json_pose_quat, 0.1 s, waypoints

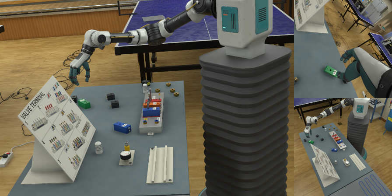R 484 -599 140, 1 0 -100, 100 -8 1, 40, tips 15 19 124, 24 74 126, 6 74 125, -10 41 66, -21 39 60. Base. Camera 1520 1132 795, -60 -72 -36, -74 66 -9
{"arm": {"position": [0.484, -0.599, 0.140], "rotation": [0.002, 0.734, 0.679, 0.003], "gripper": 0.040, "thumb": [0.015, 0.019, 0.124], "index": [0.024, 0.074, 0.126], "middle": [0.006, 0.074, 0.125], "ring": [-0.010, 0.041, 0.066], "little": [-0.021, 0.039, 0.060]}, "base": [0.000, 0.000, 0.000]}

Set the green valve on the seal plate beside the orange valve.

{"arm": {"position": [0.483, -0.600, 0.132], "rotation": [0.003, 0.734, 0.679, 0.006], "gripper": 0.043, "thumb": [0.015, 0.017, 0.124], "index": [0.023, 0.076, 0.126], "middle": [0.006, 0.076, 0.125], "ring": [-0.010, 0.040, 0.065], "little": [-0.021, 0.039, 0.059]}}
